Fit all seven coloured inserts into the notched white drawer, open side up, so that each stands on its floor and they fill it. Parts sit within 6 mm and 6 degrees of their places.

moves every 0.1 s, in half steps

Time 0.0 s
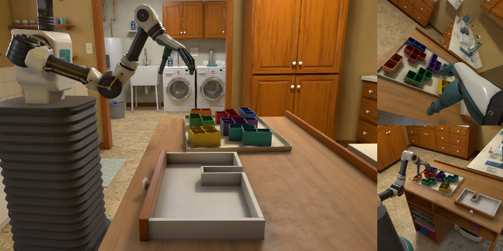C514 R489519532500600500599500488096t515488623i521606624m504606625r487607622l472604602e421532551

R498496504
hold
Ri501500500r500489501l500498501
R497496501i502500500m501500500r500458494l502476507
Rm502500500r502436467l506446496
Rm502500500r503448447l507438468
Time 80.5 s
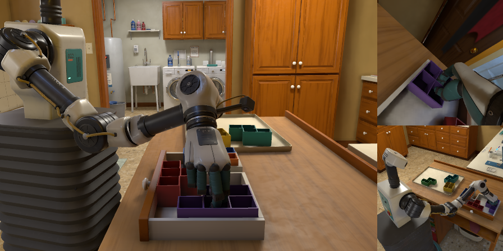C514 R513567373501600493514493401004t517538624i522557625m509556624r490540561l479538555e442550436

Rt499491500i501507500m500509500r500501503l500500503
R498496504t499494500i501504500m498506501r500501503
R498496504t499498500i501500500r500500502l500501503
R498486504i501500500r500500502l500500502
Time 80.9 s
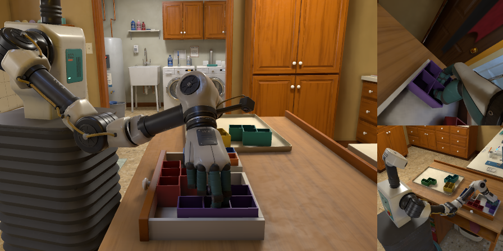C514 R513568374501600493514493401018t515530624i523563625m507563625r490540564l478539558e442550436

R499472502r500500502
R499456502l500500501
R499446502
R494446513500494500500
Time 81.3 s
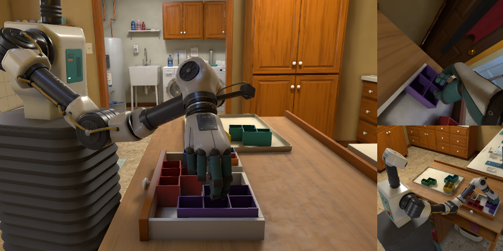C514 R513559374501600493514493401018t515530624i524563625m507563625r490541566l478539560e444547435

R489454526502486501500
R483468543504476502500
R479478554504470502500
R478486560504466502500
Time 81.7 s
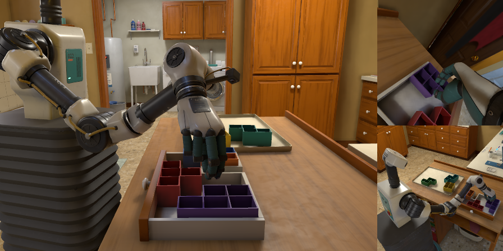C514 R510554382501600495531495405018t515531624i524563625m507563625r490541566l478539560e442550438

R477490562504464502500
R477492562504464502500
R477494562504464502500
R477494562504464502500
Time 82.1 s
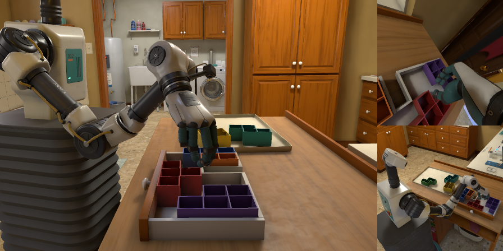C514 R506553394501600498554497416018t515531624i524563625m507563625r490541566l478539560e438556443

R477494562503464503500
R480496555503470503500
R484496541503476503500
R491496526504486502500
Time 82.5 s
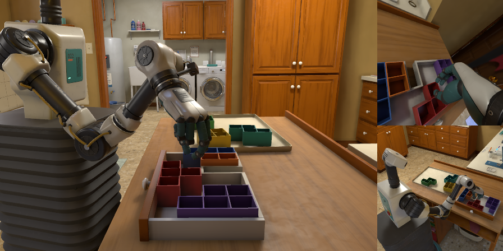C514 R502553404500600499569500428018t515531624i524563625m507563625r490541566l478539560e436560449

R495496511502494501500
R498498504
hold
hold
B500500501
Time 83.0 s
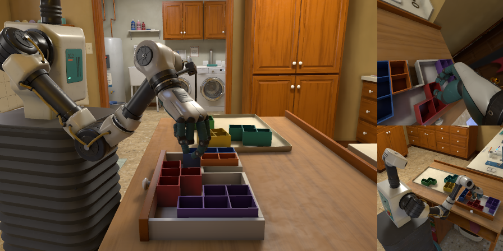C514 R502553405499600500570500429018t515531624i524563625m507563625r490541566l478539560e436560449

B498501508
B496503518
B494506530
B492508540
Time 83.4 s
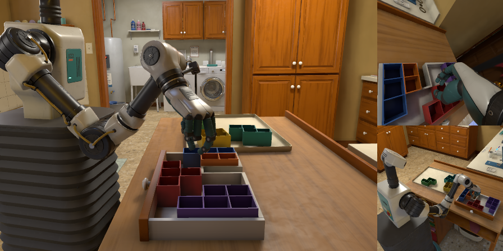C514 R507553414500600500574501433018t515531624i524563625m507563625r490541566l478539560e438560453

B489509550
B487510558
B485512567
B484513573
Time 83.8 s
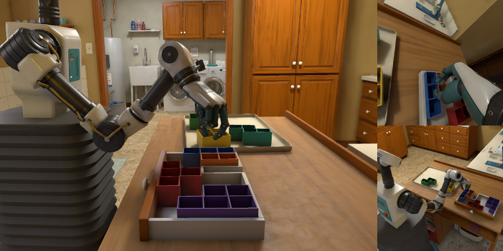C514 R516553442499600500585500447018t515531624i524563625m507563625r490541566l478539560e441560468

B483513578
B483513581
B482514582
B482515583
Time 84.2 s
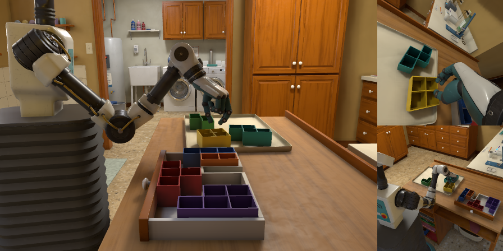C514 R522553482499600500595501469018t515531624i524563625m507563625r490541566l478539560e443560489

B482514580
B483513577
B484512573
B486511566
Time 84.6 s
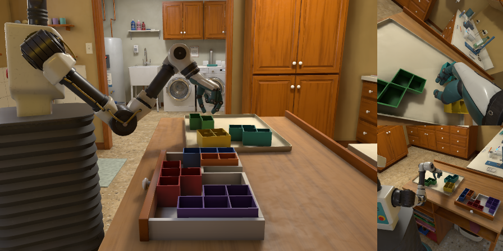C514 R517553520500600500600500490018t515531624i524563625m507563625r490541566l478539560e439560509

B487510559
B489509551
B492508541
B494506530
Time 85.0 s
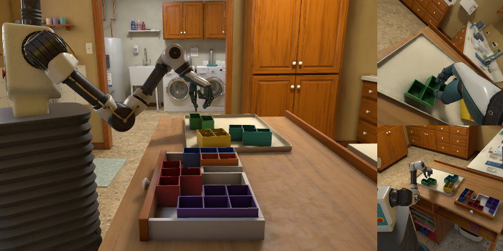C514 R511553542500600500600500504018t515531624i524563625m507563625r490541566l478539560e434560522

B496504519
hold
hold
hold
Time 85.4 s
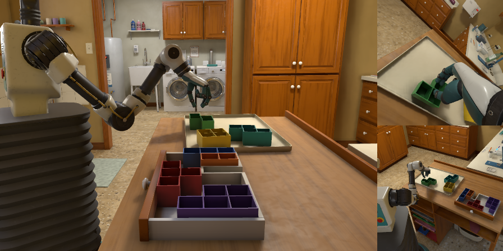C514 R510553546500600500600500506018t515531624i524563625m507563625r490541566l478539560e433560525

hold
hold
hold
hold
hold
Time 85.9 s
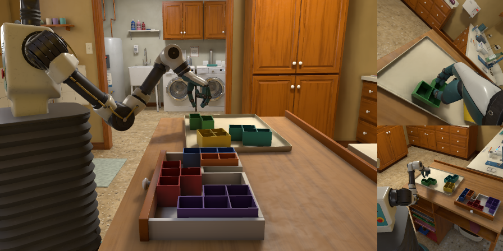C514 R510553546500600500600500506018t515531624i524563625m507563625r490541566l478539560e433560525

hold
hold
R508516477500506500500
R514536458501510498500
R512546462
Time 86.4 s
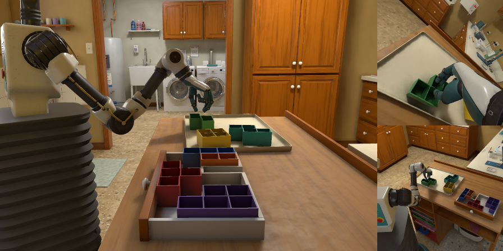C514 R512558540500600500600500502018t515531624i524563625m507563625r490541566l478539560e433562520

R502542486
R498536499
R496532505
R497522501
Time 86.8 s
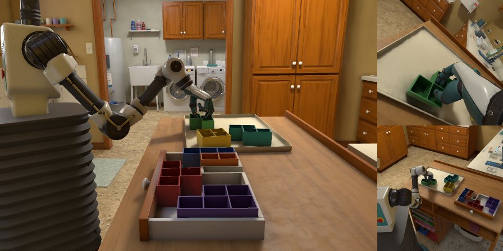C514 R512566540500600500600500502018t515531624i524563625m507563625r490541566l478539560e430566516

R497514501
R498506499
hold
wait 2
Rt500504500i500495500m500495500
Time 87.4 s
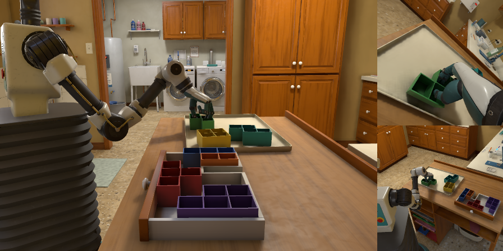C514 R512567540500600500600500502018t515531624i524563625m507563625r490541566l478539560e429567515

hold
Ri500495500m500495500
Rt500503500i500495500m500495500
Rt500503500i500495500m500495500
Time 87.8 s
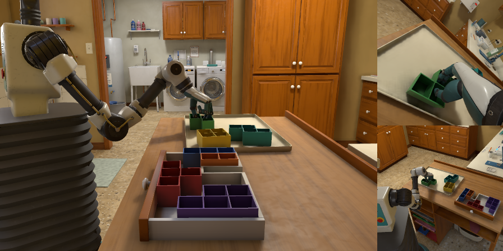C514 R512567540500600500600500502008t515535624i524557625m507557625r490541566l478539560e429567515

Ri500495500m500495500
Rt500503501i500495500m499495500
Rt500503501
Rt500504500
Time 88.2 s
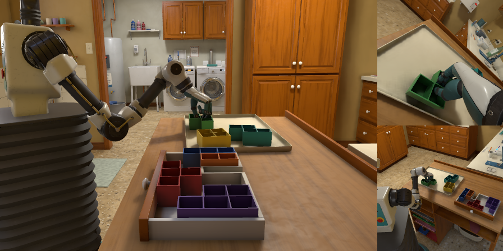C514 R512567540500600500600500502000t515537625i524552626m506552626r490541566l478539560e429567515

Rt501507497i499496498m500497498
Rt502518493i497491496m499491495r500500498l501501498
Rt503528487i496486494m499486492r500500497
Rt504530485i496485493m499486491l501501497
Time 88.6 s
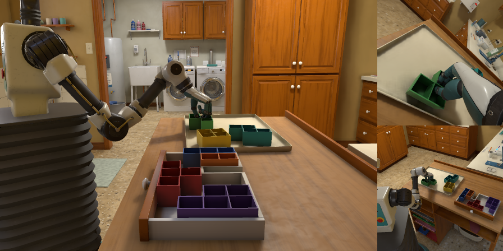C514 R512568540500600500600500502000t515539624i523551625m505551625r490541563l479540558e429567515

Rr500500498l501499496
Rl501498497
Rt504528486
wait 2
Rm500487492
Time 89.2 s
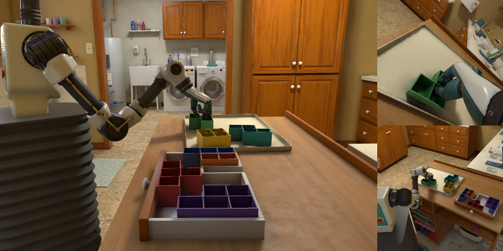C514 R512567540500600500600500502000t515540624i523551625m505551625r491541562l480538555e429567515

hold
hold
hold
hold
R497486501
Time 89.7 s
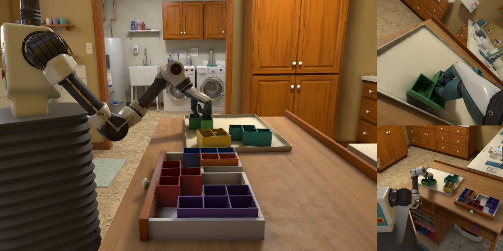C514 R512567540500600500600500502000t515540624i523551625m504550625r491541562l480538555e429567515

R497474501
R497454501
R497442501
R497432501
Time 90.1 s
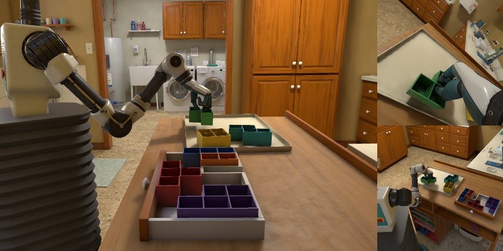C514 R512559540500600500600500502000t515540624i523551625m504550624r491541562l480538555e432564517

R499434497
R501446487499494502500
R507464475499486502500
R511478459500476500500
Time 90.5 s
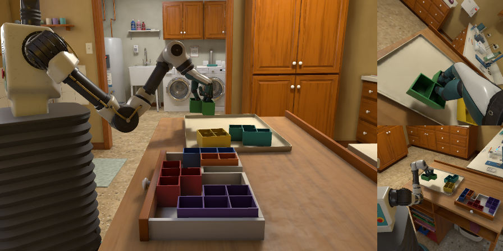C514 R513550537500600500600500508000t515540624i523551625m504550624r491541562l480538555e439560517

R515484450500470500500
R517490446500468500500
R518490444500468500500
R517492446500468500500
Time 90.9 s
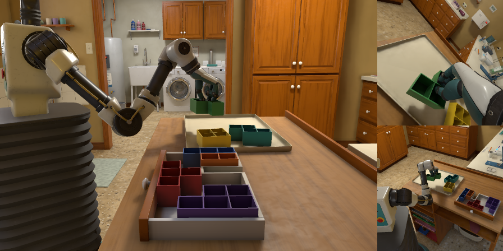C514 R517549525500600499595501530000t515540624i523551625m504550624r491541562l480538555e446559496

R516492448500468500500
R513494455500474500500
R508494466502480501500
R503496484503488499500
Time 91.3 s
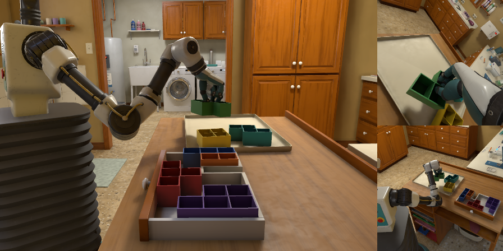C514 R520548517499600499589501546000t515540624i523551625m504550624r491541562l480538555e449554475

hold
R497496501
hold
hold
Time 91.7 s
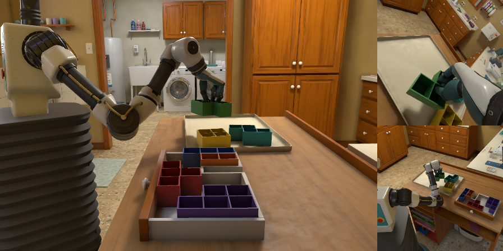C514 R520548517500600500588500547000t515540624i523551625m504550624r491541562l480538555e449553472

B500499497
B499498487
B498496472
B497494457
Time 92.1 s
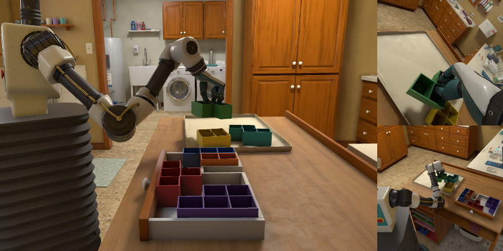C514 R520548507500600500591500542000t515540624i523551625m504550624r491541562l480538555e447553467

B497492445
B496490435
B495489428
B495488424
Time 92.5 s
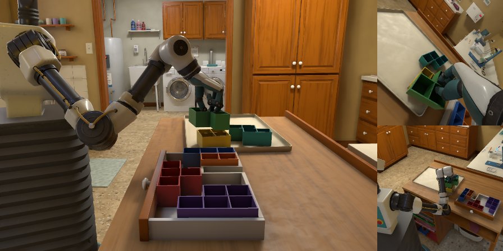C514 R514548471500600500597500524000t515540624i523551625m504550624r491541562l480538555e437553448

B495489425
B495489428
B495490434
B496492444
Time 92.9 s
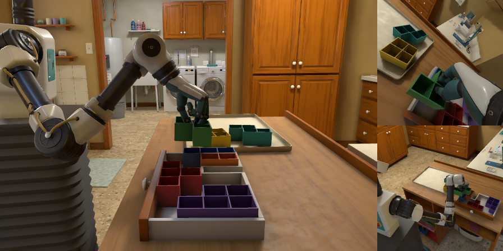C514 R501548436500600500600500504000t515540624i523551625m504550624r491541562l480538555e420553428

B497494456
B499495471
B500497486
hold
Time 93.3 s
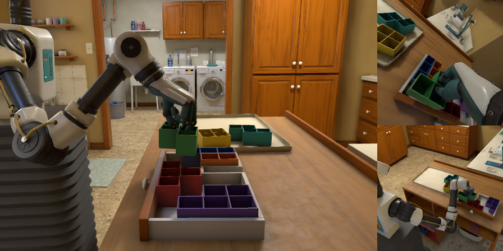C514 R495548424500600500600500496000t515540624i523551625m504550624r491541562l480538555e412553421

hold
hold
hold
hold
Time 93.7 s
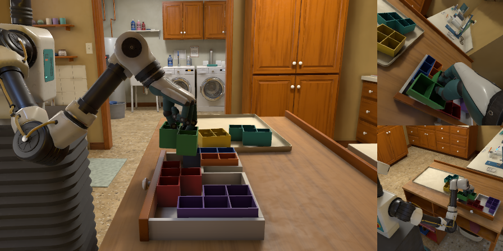C514 R495548425500600500600500497000t515540624i523551625m504550624r491541562l480538555e412553421

hold
hold
R501514507502494495500
R506530511507488490500
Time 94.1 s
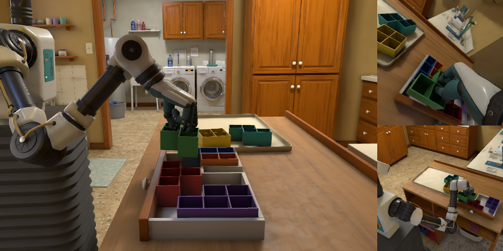C514 R496550425502600501600498499000t515540624i523551625m504550624r491541562l480538555e410553420

R503528508
R501512503502496496500
hold
R498498504
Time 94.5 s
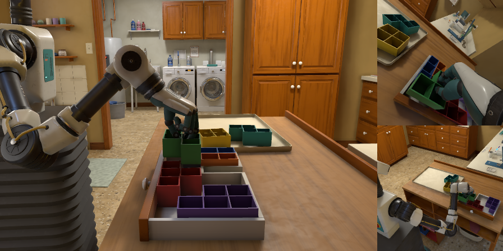C514 R496554426504600503600496502000t515540624i523551625m504550624r491541562l480538555e406554418

hold
hold
hold
R497498501501500498500
R497502503
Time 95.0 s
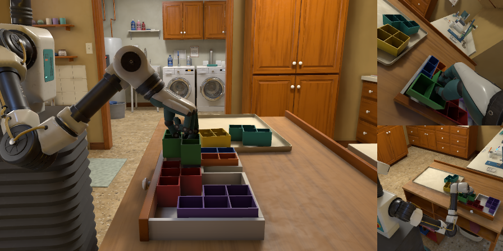C514 R496554426505600503600495502000t515540624i523551625m504550624r491541562l480538555e406554418

R497506503
R498504504
R499504502
R499502502
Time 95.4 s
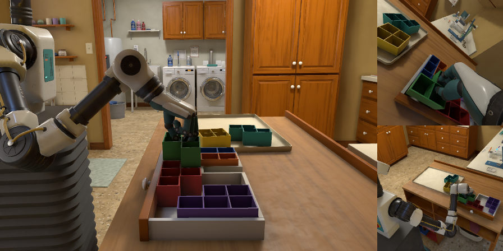C514 R496556426505600503600495502000t515540624i523551625m504550624r491541562l480538555e405555417

R499504502
R499504502
R499504502
R499502502
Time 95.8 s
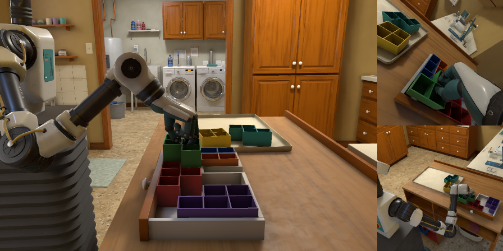C514 R497557426505600503600495502000t515540624i523551625m504550624r491541562l480538555e404556418

R498502504
R498504504
R497504503
R495502502
